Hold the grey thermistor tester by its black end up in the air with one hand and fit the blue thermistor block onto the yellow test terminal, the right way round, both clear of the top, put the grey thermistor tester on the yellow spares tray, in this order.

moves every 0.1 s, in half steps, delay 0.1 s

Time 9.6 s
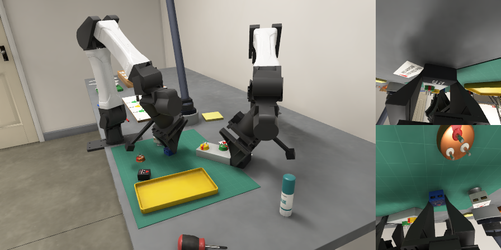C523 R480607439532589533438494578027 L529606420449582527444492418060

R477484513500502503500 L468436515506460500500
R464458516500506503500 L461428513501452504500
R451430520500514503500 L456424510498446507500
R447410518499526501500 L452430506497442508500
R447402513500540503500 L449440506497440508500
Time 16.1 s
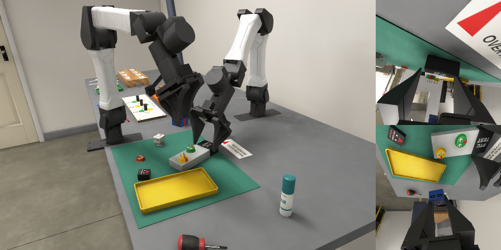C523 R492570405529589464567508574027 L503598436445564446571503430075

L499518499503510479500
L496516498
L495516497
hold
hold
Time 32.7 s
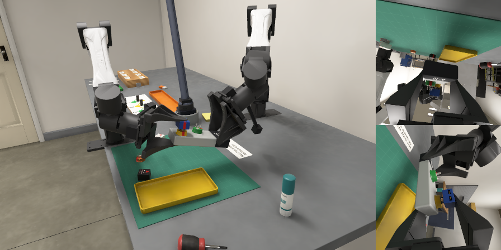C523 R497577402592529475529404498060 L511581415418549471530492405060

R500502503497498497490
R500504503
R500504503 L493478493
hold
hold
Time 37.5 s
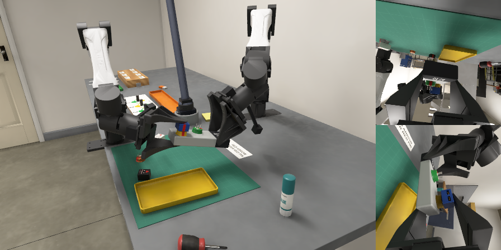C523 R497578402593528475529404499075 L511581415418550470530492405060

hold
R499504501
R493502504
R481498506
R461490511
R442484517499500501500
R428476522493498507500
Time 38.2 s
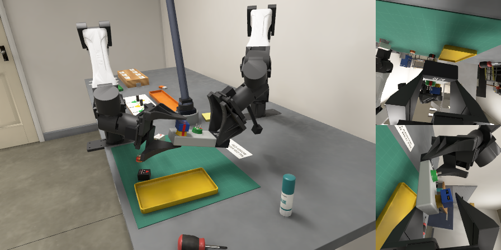C523 R495577401593528475528404499075 L511581415418550470530492405060

R425472530488494513500 L491478492
R430476533480490526500 L487480485496502501500
R436484533477488537500 L480482475497500497500
R445478528471486545500 L464484451499498490500
R449474524465486550500 L446490425501496483500
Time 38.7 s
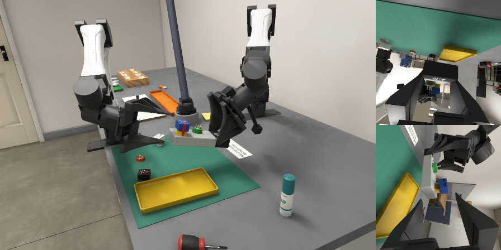C523 R484573403590533472536407507075 L510581414419550470530492405060

R452478521461488556500 L425500404504496478500
R455484522463490557500 L412512393507496475500
R458488519463490557500 L415528399510494472500
R464488516464492556500 L427542412514492471500
R472490514467492551500 L447550438514492474500
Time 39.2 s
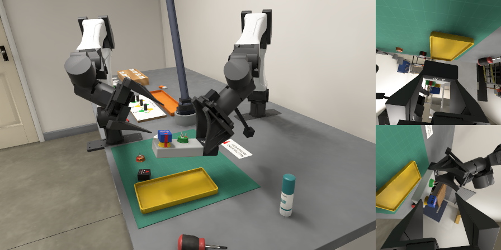C523 R479567405582547468556422528075 L498580398424558470529488405060

R478492509474494542500 L468550461514492477500
R481494506481496533500 L485538484
L496524496
hold
hold
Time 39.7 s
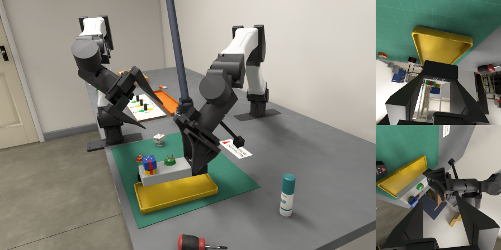C523 R476566407574558465568437539075 L493589392433568472531492405060

R494492500
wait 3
R500486497 L486500491497502505500
L485514489497502508500
L482528489497502511500
L481540488498502513500
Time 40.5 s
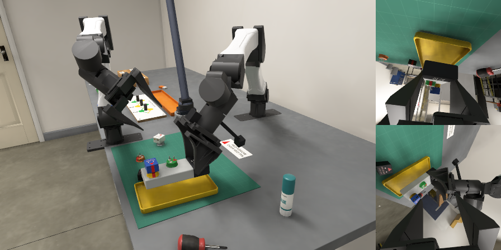C523 R475567407572560465569439538075 L494589392434569472532492405060

L482554492
L483556493
L483550493498502510500
L485544495500504508500
L486534494498504507500
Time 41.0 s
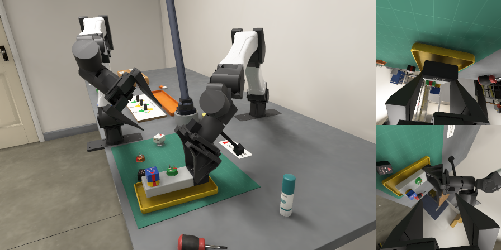C523 R475567407572560465569439538075 L494596392433569473532494405060

L488524492497504505500
L489518491
hold
hold
hold
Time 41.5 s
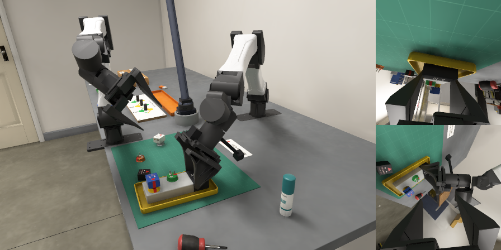C523 R475567407572560465569439538075 L493600392433569473532494405060

L490510495497502505514
hold
hold
L496516501501502501500
L497512503
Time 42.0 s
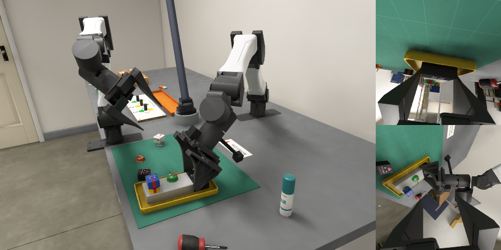C523 R475567407572560465569439538075 L493600391432567472532492405074

L504498504503500500500
L514484506503500497500
L522468510
L529450514
L539426516
L550398517
L561372518
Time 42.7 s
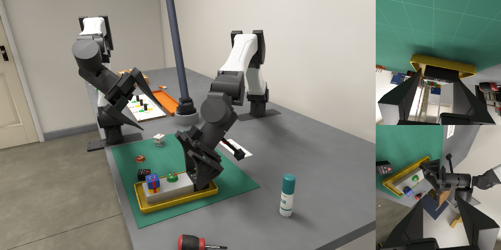C523 R475567407572560465569439538075 L495599393433570474532495405074

L566364519
L560376522
L547400522497502503500
L531430520
hold
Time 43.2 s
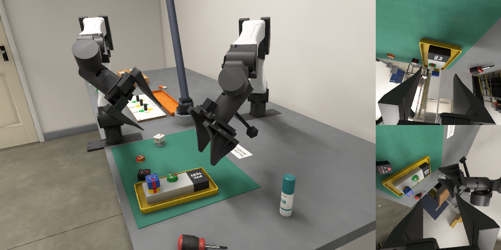C523 R475567407572560465569439538075 L505582395433569471533493406074

hold
hold
hold
hold
hold
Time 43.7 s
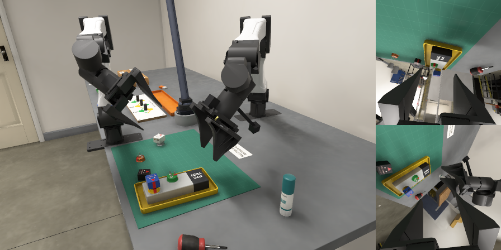C523 R475567407572560465569439539075 L506582397434570473533495406074

hold
hold
hold
hold
hold
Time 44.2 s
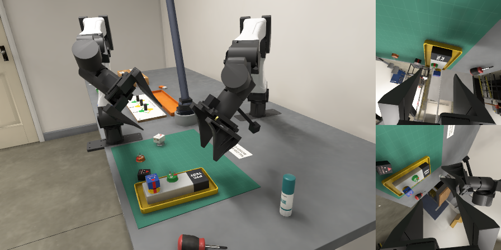C523 R475567407572560465569439539075 L506582397434570473533495406074

hold
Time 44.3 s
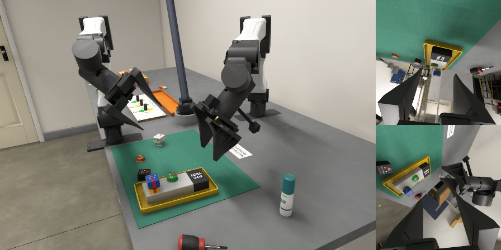C523 R475567407572560465569439539075 L506582397434570473533495406074

hold
hold
hold
hold
hold
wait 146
done
